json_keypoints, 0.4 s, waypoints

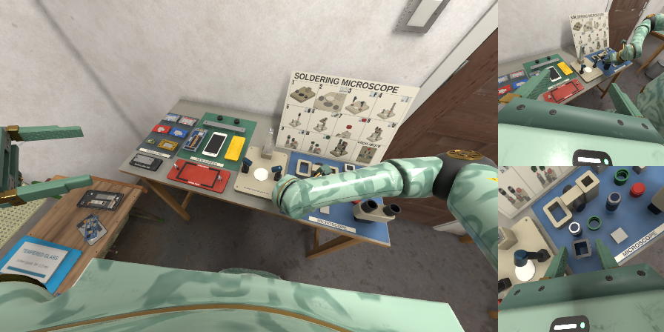R 410 -143 838, 51 -35 -79, -57 -82 -1, 52. L 301 331 1097, 60 -70 -38, -78 -62 -10, 110. Base. Camera 150 8 1329, 56 6 -82, 11 -99 0
{"right": {"points": [349.8, -101.7, 932.8, 431.0, -114.2, 838.3, 389.9, -172.8, 837.8]}, "left": {"points": [228.4, 415.0, 1142.3, 249.9, 290.6, 1090.4, 351.5, 370.9, 1103.0]}, "base": [0.0, 0.0, 0.000]}

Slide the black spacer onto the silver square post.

{"right": {"points": [360.7, -110.7, 903.4, 442.6, -122.8, 809.4, 402.0, -181.7, 808.8]}, "left": {"points": [228.5, 414.6, 1142.2, 250.3, 290.2, 1090.3, 351.6, 370.6, 1103.0]}, "base": [0.2, -0.5, 0.000]}
